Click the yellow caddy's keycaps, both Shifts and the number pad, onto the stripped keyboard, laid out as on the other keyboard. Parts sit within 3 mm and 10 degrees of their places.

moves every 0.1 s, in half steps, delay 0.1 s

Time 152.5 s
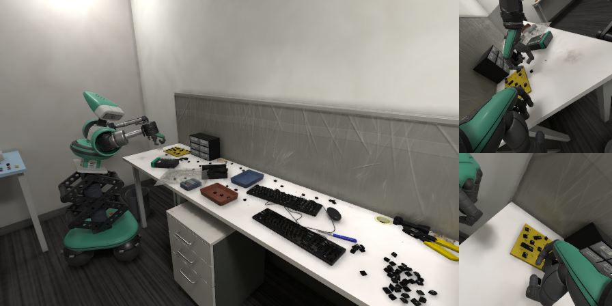C519 R345650752500600500578500562010t517529607i517565608m506543574r490540566l479539559e361589658 L313650793500600500427500569034t515487609i515419610m506457574r490460566l479461559e219618792

R566516529
R582532537e499520512
R587546539
R579552536
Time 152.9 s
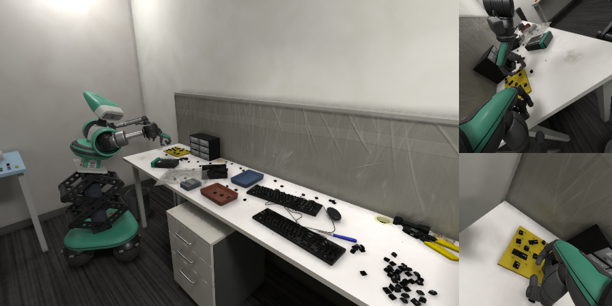C519 R358654758500600500578500562010t517529607i517565608m506543574r490540566l479539559e361593660 L313650793500600500427500569034t515487609i515419610m506457574r490460566l479461559e219618792

R564554528
R541540519
R523526511
R509512504
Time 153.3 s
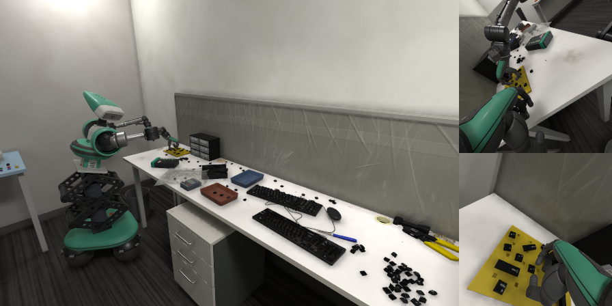C519 R371664764500600499578501562010t517529607i517565608m506543574r490540566l479539559e360600664 L313650793500600500427500569034t515487609i515419610m506457574r490460566l479461559e219618792

R503504501
hold
hold
R500502500500490500500
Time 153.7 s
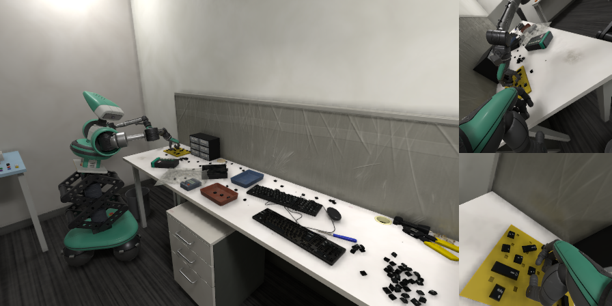C519 R373666765500600500578500563010t517529607i517565608m506543574r490540566l479539559e360601664 L313650793500600500427500569034t515487609i515419610m506457574r490460566l479461559e219618792

R500504500500480500500
R502506499500476500500
R502508499497476499500e504500491
R502512499500484500500
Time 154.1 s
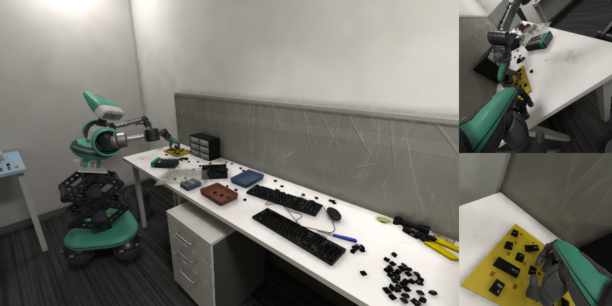C519 R373667765500600500570500571010t517529607i517565608m506543574r490540566l479539559e361602663 L313650793500600500427500569034t515487609i515419610m506457574r490460566l479461559e219618792

R500514500500494500500
hold
R498504501
hold
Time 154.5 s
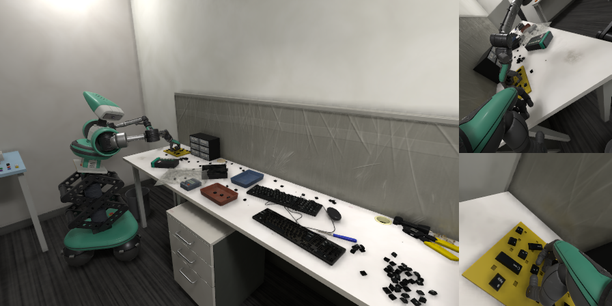C519 R373670765500600499565501576010t517529607i517565608m506543574r490540566l479539559e361603662 L313650793500600500427500569034t515487609i515419610m506457574r490460566l479461559e219618792

hold
Rt501501499i501497500
R499500498t501503499i501495500
hold
Rt500503500i500495500
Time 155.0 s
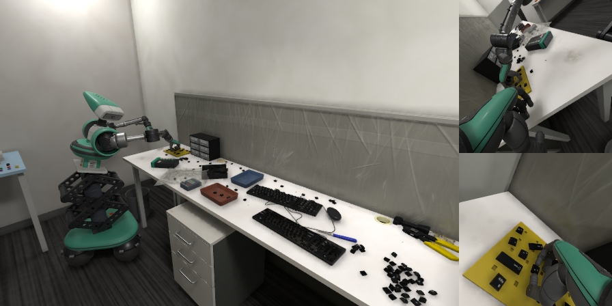C519 R373670765500600499565501576006t518531606i518561608m506543574r490540566l479539559e361603662 L313650793500600500427500569034t515487609i515419610m506457574r490460566l479461559e219618792

R500500500i499500500
Rt500500499i500498499
Rt500502498i500497498m500500497r500500497l500500497
hold
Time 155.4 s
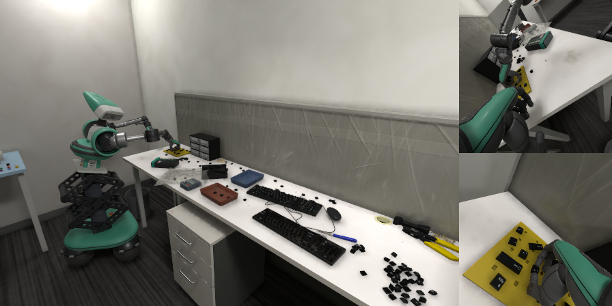C519 R373670765500600499565501576005t518532606i518560608m506543574r490540566l479539559e361603662 L313650793500600500427500569034t515487609i515419610m506457574r490460566l479461559e219618792

Rt501503499i501496499m500500497r500500497l501500497
Rm500500497r500500497l501501498
Rt500502499m500500497l501501498
R500498500m500500497r500500497l500500498 L502500499
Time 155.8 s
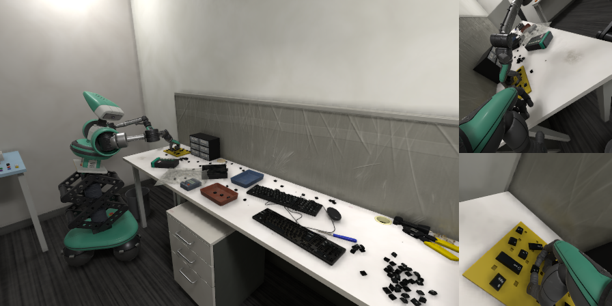C519 R373670765500600499565501576003t518533606i519559608m506543570r490540562l479540556e361603662 L313650793500600500427500569034t515487609i515419610m506457574r490460566l479461559e219618792

R500486500m500500497r500501497l500500498 L512500494
R501472497 L529502487
R503460487500506500500m500500497l500501498 L557504475
R509458473500516500500 L583508464
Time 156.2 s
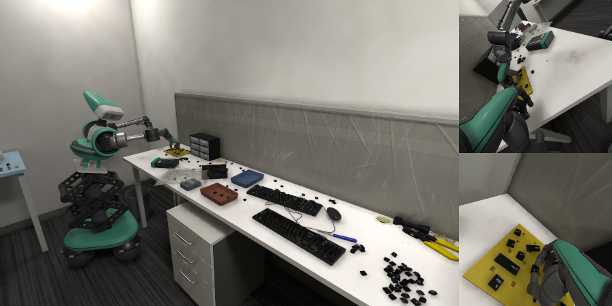C519 R373666764500600499566501576003t518533606i519559608m506544566r490541559l479540553e361602662 L317650792500600499427500569034t515487609i515420610m506457574r490460566l479461559e222618793

R522464442500536500500m500501498r500501499e511470461 L601512455
R534474413501554502500e515470445 L610518452502498499500
R541476391501566502500e516474438 L614526451
R544474379500574500500e513480437 L612532452
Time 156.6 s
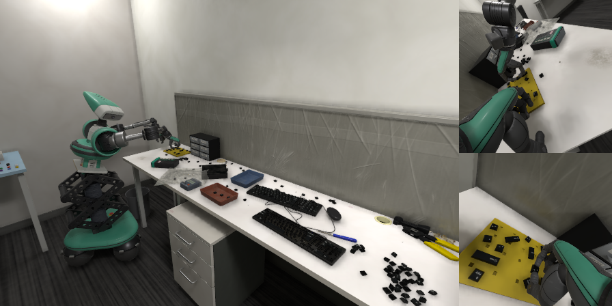C519 R378659751500600500585500553003t518534606i519559608m506544564r490542558l478541552e364596654 L339654782500600500427500568034t515487609i515419610m506457574r490460566l479461559e240621791

R544474374500576500500e510484436 L602540457
R545476373498578501500e506484441 L586540463
R545480373498578501500e504492446 L561534474
R545482373498578501500e502496447 L537524485
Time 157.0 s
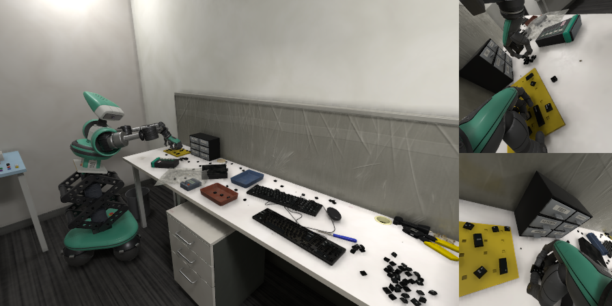C519 R388654724500600501600500501003t518534606i519559608m506544564r490542558l478541552e366593640 L359662774499600500427500568034t515487609i515419610m506457574r490460566l479461559e260623784

R544486372499578503500e501502445 L515514494
R546488371499578503500e500504446
R546492371496578502500e497504445
R545492373496578502500e496506453
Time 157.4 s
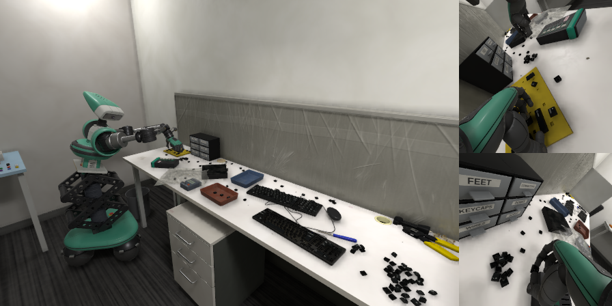C519 R397651698500600501585501447003t518534606i519559608m506544564r490542558l478541552e366593627 L362665772500600500427500568034t515487609i515419610m506457574r490460566l479461559e265624781

R542494384498572501500e494502458
R537496400498562501500e493494463
R526496428498544501500e494494474
R516498456498528501500t500501500i501495498e496500484
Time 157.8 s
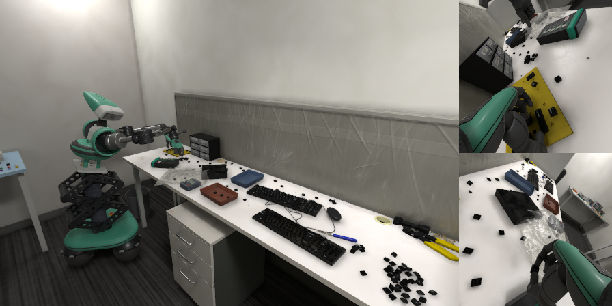C519 R406650675500600501550500414003t518534606i519559608m506544564r490542558l478541552e365593618 L362665772500600500427500568034t515487609i515419610m506457574r490460566l479461559e264624781

R508498480500514500500e498496496
Re500500500
R499498498
hold
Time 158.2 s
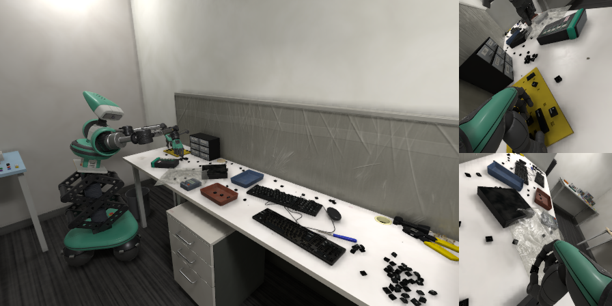C519 R407649671500600501543501410004t518533607i519559608m506544564r490542558l478541552e364592616 L362664773500600500427500568034t515487609i515419610m506457574r490460566l479461559e264623781

hold
L498508501
L496516502502502499500
L496522502
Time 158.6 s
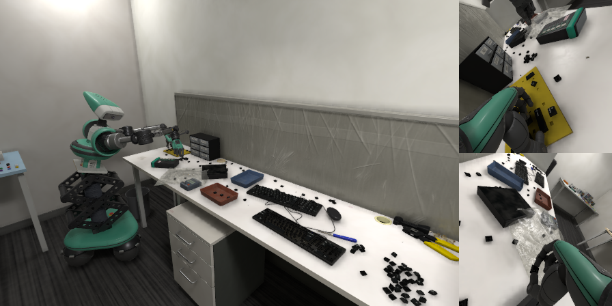C519 R407650671500600500543500410004t518533607i519559608m506544564r490542558l478541552e364593616 L362666773500600500427500568034t515487609i515419610m506457574r490460566l479461559e264624781

L498520501
hold
L500506500
L500506500
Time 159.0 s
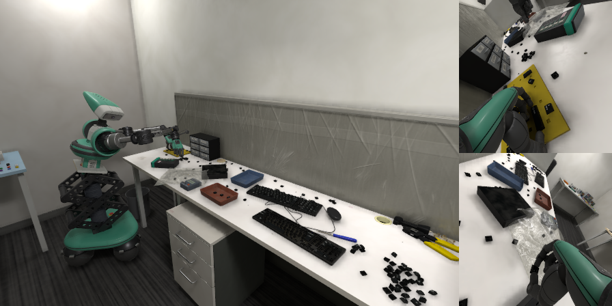C519 R407650671500600500543500410004t518533607i519559608m506544564r490542558l478541552e364593616 L361668773501600501427500569034t515487609i515420610m506457574r490460566l479461559e264625781

hold
Lt501496498i501503498
Lt501494498i501505498
Li501505498
Li500501499
Lt500499500i500501500m500500499
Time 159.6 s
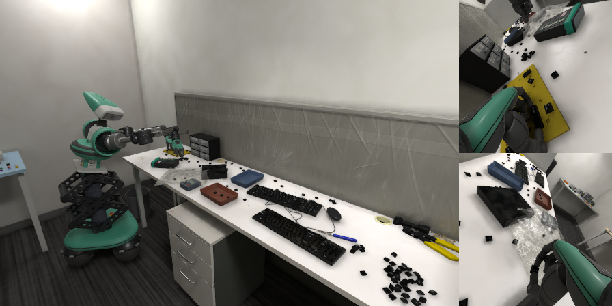C519 R407650671500600500543500410004t518533607i519559608m506544564r490542558l478541552e364593616 L362669773501600501427500569029t516483607i516422608m506457574r490460566l479461559e264626781

Lt500497500i500503500m500500497r500500497l500500497
hold
Lt500496499i500505499m500500497l501500497
Rt500503498i500497498 Li501505499m500500497r500500497l501499498
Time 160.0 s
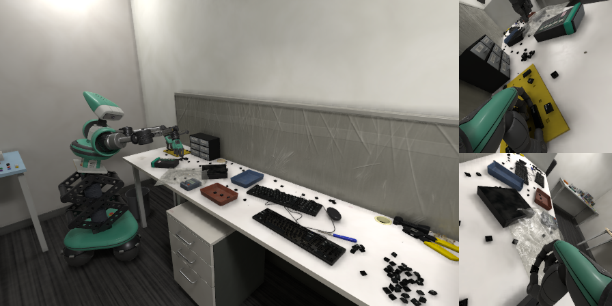C519 R407650671500600500543500410004t518533607i519559608m506544564r490542558l478541552e364593616 L361669773501600501427500569028t516483607i516423608m506456572r490460564l479461557e264626781

Lt501495499m500500497l501499498
hold
L500498500m500500497r500500497l500500498
L500486500
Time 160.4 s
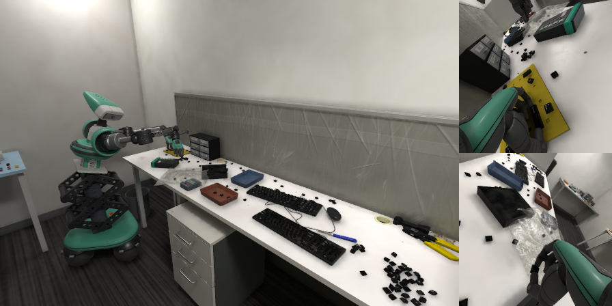C519 R407650671500600500543500410003t518533606i519559608m506544564r490542558l478541552e364593616 L361669773501600501427500569028t516482607i516423608m506456569r491460561l479460555e264626781

L499470498500498500500t500496499m500500497r499499498l500499498
L496460493500486500500
L495460487500470500500e474482520
L492466480500446500500m500499499r500499499
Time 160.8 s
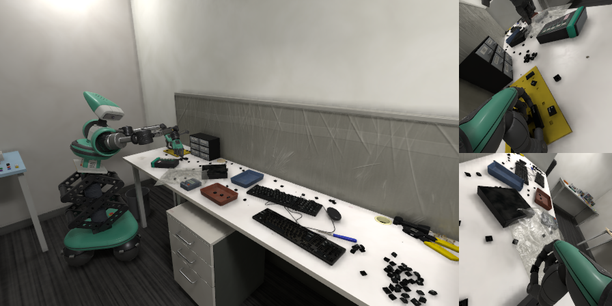C519 R407650671500600500543500410003t518533606i518559608m506544564r490542558l478541552e364593616 L361664772500600501425500566027t516482607i516423608m506456566r490459558l479459553e263624782

L490474471498428501500
L490480467498418501500
L489478465498416501500
L489480465498414501500
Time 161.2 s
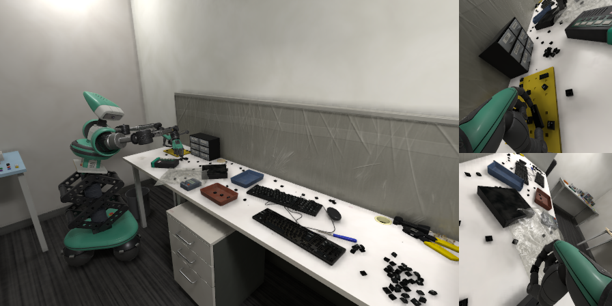C519 R407650671500600500543500410003t518533606i518559608m506544564r490542558l478541552e364593616 L360659768500600501405500532028t516482607i516423608m506456565r490459558l479459552e255621787

L490482467498414501500
L492482466500414500500
L492486466500414500500e552486478
L492488466500412500500
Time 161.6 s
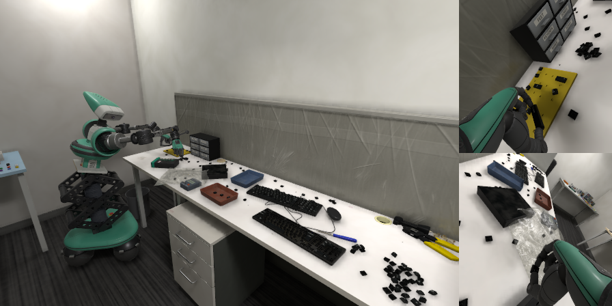C519 R407650671500600500543500410003t518533606i518559608m506544564r490542558l478541552e364593616 L358654761500600500404500471028t516482607i516423608m506455565r490459558l479459552e257619786

L491488469501412502500
L490490467499414503500
L492492466499414503500e574472447
L492494466499414503500e569446447
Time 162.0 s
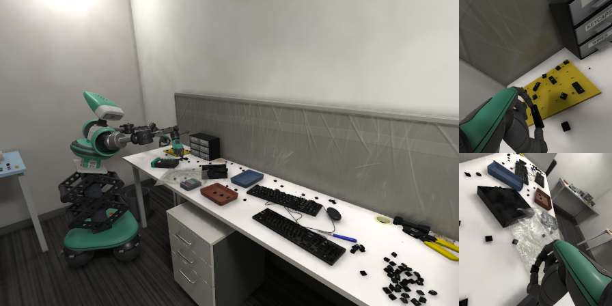C519 R407650671500600500543500410003t518533606i518559608m506544564r490542558l478541552e364593616 L356652753501600500446500416028t516482607i516423608m506455565r490459558l479459552e271617778

L490492467500414504500e563426443
L488494468500414504500e558412437
L489492470501416502500e549408432
L492494475500430500500e535434442
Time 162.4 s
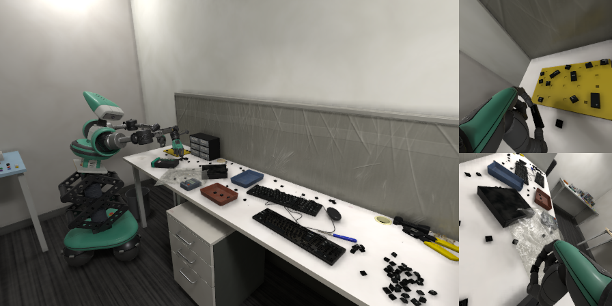C519 R407650671500600500543500410003t518533606i518559608m506544564r490542558l478541552e364593616 L354651746500600500505500400028t516482607i516423608m506455565r490458558l479459552e284603767

L493494481500450500500e523462457
L495498491500472500500e512482476
Le503492492
hold
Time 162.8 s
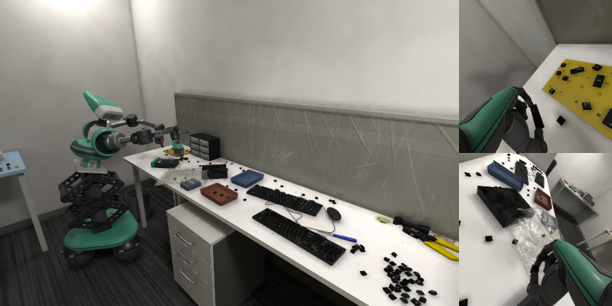C519 R407650671500600500543500410003t518533606i518559608m506544564r490542558l478541552e364593616 L352650742500600501543500410028t516482607i516423608m506455565r490458558l479459552e289593757

hold
B500499500
B499496500
B499492501
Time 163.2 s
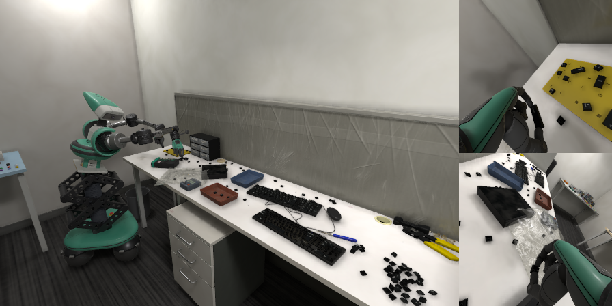C519 R407650671500600500543500410003t518533606i518559608m506544564r490542558l478541552e364593615 L352650742500600500543500410028t516482607i516423608m506455565r490458558l479459552e289593757

B498487502
B498482502
B497478502
L501498497 B496474502
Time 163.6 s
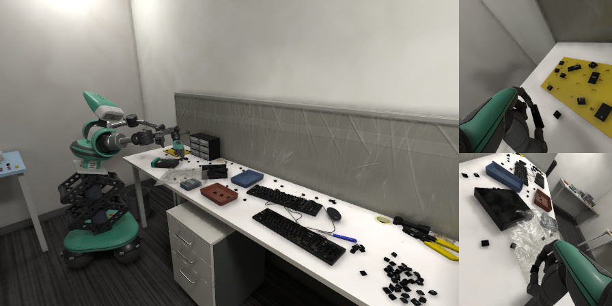C519 R410650667500600500543500410003t518533606i518559608m506544564r490542558l478541552e367593612 L355650737500600500543500410028t516482607i516423608m506455565r490458558l479459552e291593753

B496470503
B495466504
B495463504
B494459504
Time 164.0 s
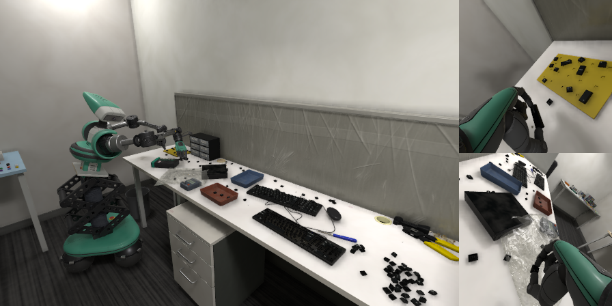C519 R417650657500600500544500410003t518533606i518559608m506544564r490542558l478541552e374593602 L361650727500600500544500410028t516482607i516423608m506455565r490458558l479459552e296593742

B494455504
B493452505
B493450506
B493447506
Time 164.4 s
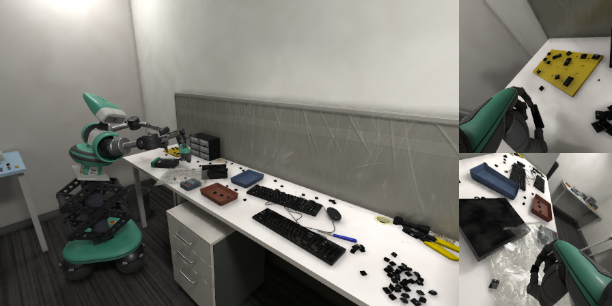C519 R426650642500600500545500411003t518533606i518559608m506544564r490542558l478541552e384593587 L370650711500600500545500411028t516482607i516423608m506455565r490458558l479459552e305593727

B493444506
B492442506
B491440506
B491438506
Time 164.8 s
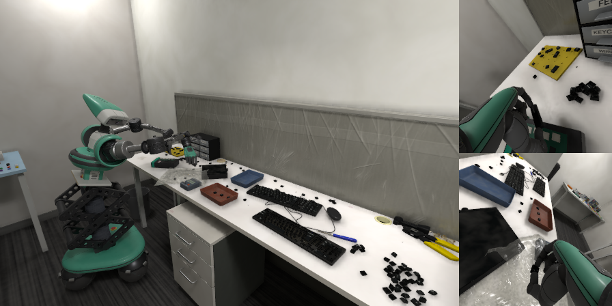C519 R439650625500600500547500412003t518533606i518559608m506544564r490542558l478541552e397593569 L381650693500600500547500412028t516482607i516423608m506455565r490458558l479459552e315593708

B491437506
B492436507
B492435507
B491435507
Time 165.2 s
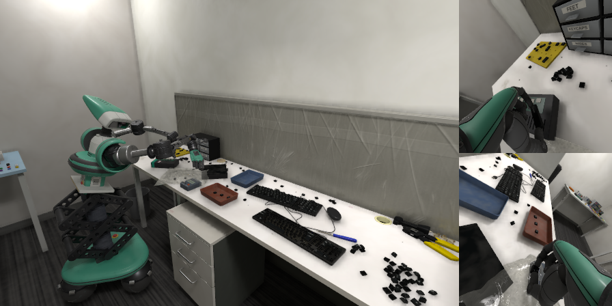C519 R453650605500600500549500413003t518533606i518559608m506544564r490542558l478541552e412593549 L394650672500600500549500413028t516482607i516423608m506455565r490458558l479459552e328593686

B490435506
B491435507
B491435507
B491436507
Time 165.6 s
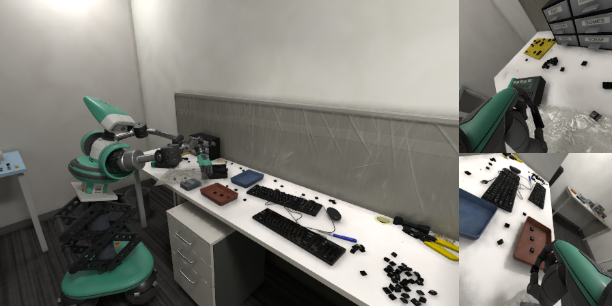C519 R466650587500600500550500413003t518533606i518559608m506544564r490542558l478541552e428593528 L406649653500600500550500413028t516482607i516423608m506455565r490458558l479459552e341593663

B492437506
B492439506
B492441506
B492443506
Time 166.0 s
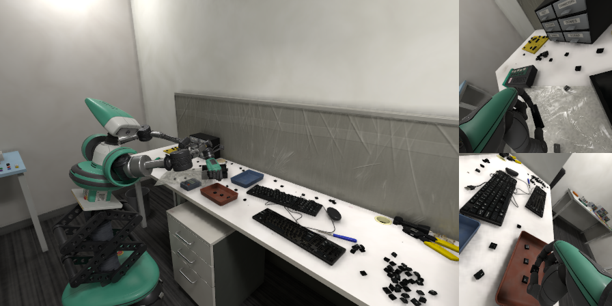C519 R483650566500600500552500415003t518533606i518559608m506544564r490542558l478541552e444593509 L421650631500600500552500415028t516482607i516423608m506455565r490458558l479459552e355593642

B492445506
B493447506
B493450505
B494453504
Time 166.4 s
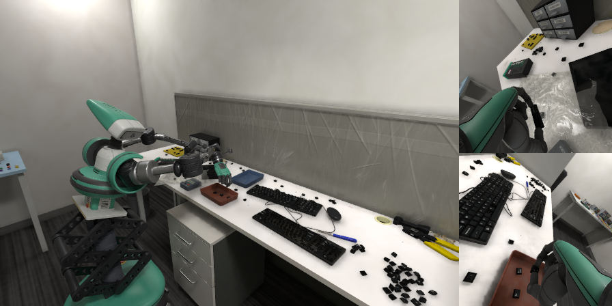C519 R496650550500600501553500415003t518533606i518559608m506544564r490542558l478541552e458593492 L433649614500600500554500416028t516482607i516423608m506455565r490458558l479459552e367593623

B494457504
B494460505
B495464504
B495467503
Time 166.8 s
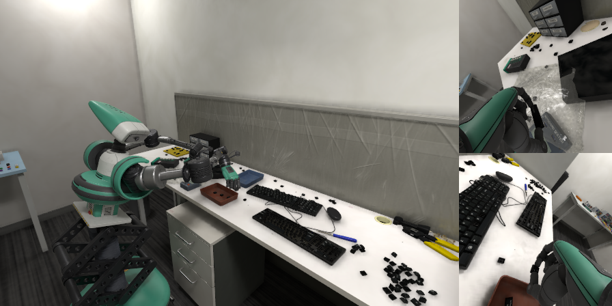C519 R506650537500600500554500416003t518533606i518559608m506544564r490542558l478541552e470593478 L443650600500600500555500416028t516482607i516423608m506455565r490458558l479459552e377593608

B496471503
B497475503
B498480502
B498485501
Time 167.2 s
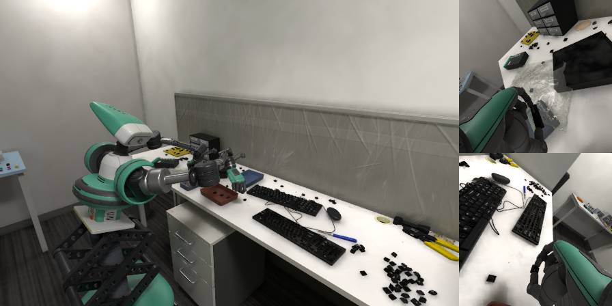C519 R513650529500600501555500417003t518533606i518559608m506544564r490542558l478541552e478593469 L449650592500600501555500417028t516482607i516423608m506455565r490458558l479459552e384593599

B498489501
B499493501
hold
B499497500
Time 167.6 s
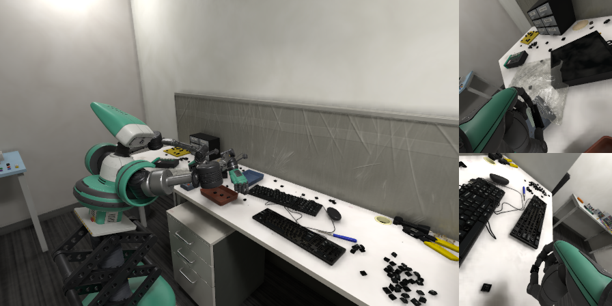C519 R516650526500600501555500417003t518533606i518559608m506544564r490542558l478541552e481593466 L451649589500600501556500417028t516482607i516423608m506455565r490458558l479459552e386593595

B499494500
B498489501
Lt499497499i501505498r500499499 B498484502
B497480502
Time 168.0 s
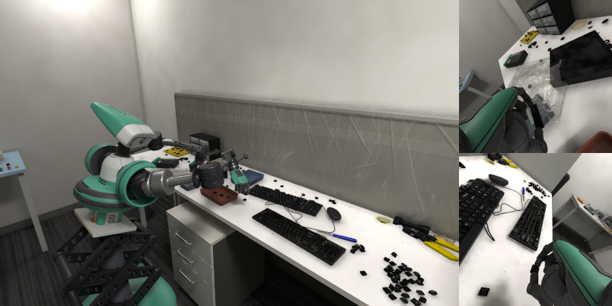C519 R517650525500600500556500417003t518533606i518559608m506544564r490542558l478541552e483593464 L453650587500600500556500417028t516482607i516423608m506455565r490458558l479459552e388593593

B497476503
B496472503
B495468504
B495464503
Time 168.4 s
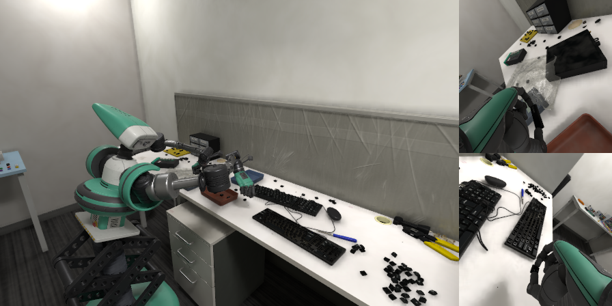C519 R524650517500600500556500417003t518533606i518559608m506544564r490542558l478541552e489593457 L459650579500600500556500417027t516482607i517423607m506455565r490458557l479459552e393593585

B494460504
B494457504
B493454505
B493451505
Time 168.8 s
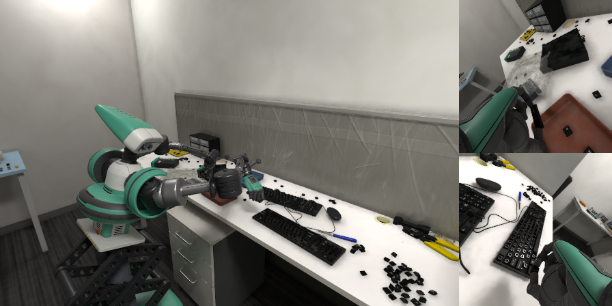C519 R533650507500600500557500418003t518533606i518559608m506544564r490542558l478541552e500593445 L467650568500600500557500418027t516482607i517423607m506455565r490458557l479459552e402593572

B493448506
B493445506
B492443506
B492441506
